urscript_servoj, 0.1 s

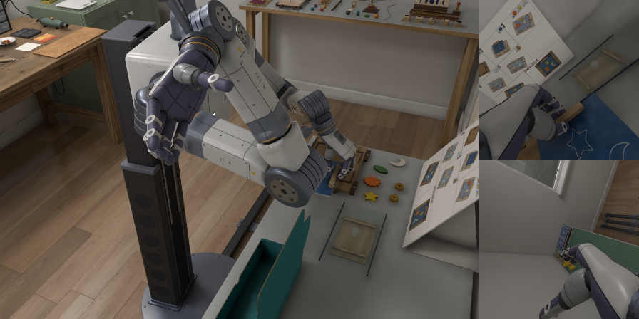R joints 80 13 14 131 108 107 -96, 301 -533 644, 66 -75 5, -62 -58 -53, 96, tips 15 -12 123, 21 106 124, 4 106 125, -13 107 122, -28 104 102. L joints 25 33 -45 128 20 -92 45, 443 109 98, -6 1 -100, -98 19 6, 8, tips 15 -33 125, 21 -57 126, 4 -56 126, -12 -55 121, -28 -52 109. Torso joints 718. Base. Camera 524 -985 940, -27 76 -59, 95 31 -3
servoj([1.3895, 0.2253, 0.2438, 2.2842, 1.8813, 1.8637, -1.6707]) # right
rq_move(0) # right
set_thumb([0.015, -0.012, 0.123]) # right
set_index([0.021, 0.106, 0.124]) # right
set_middle([0.004, 0.106, 0.125]) # right
set_ring([-0.013, 0.107, 0.122]) # right
set_little([-0.028, 0.104, 0.102]) # right
servoj([0.4297, 0.5733, -0.7884, 2.2271, 0.3438, -1.6094, 0.7930]) # left
rq_move(233) # left
set_thumb([0.015, -0.033, 0.125]) # left
set_index([0.021, -0.057, 0.126]) # left
set_middle([0.004, -0.056, 0.126]) # left
set_ring([-0.012, -0.055, 0.121]) # left
set_little([-0.028, -0.052, 0.109]) # left
set_torso([0.718])
set_base([0.000, 0.000, 0.0000])

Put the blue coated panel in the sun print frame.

servoj([0.4021, 0.7087, -0.6777, 2.2067, 0.4918, -1.5152, 0.7144]) # left
rq_move(255) # left
set_thumb([0.016, -0.048, 0.121]) # left
set_index([0.021, -0.049, 0.123]) # left
set_middle([0.004, -0.051, 0.124]) # left
set_ring([-0.012, -0.054, 0.121]) # left
set_base([0.000, 0.000, 0.0002])
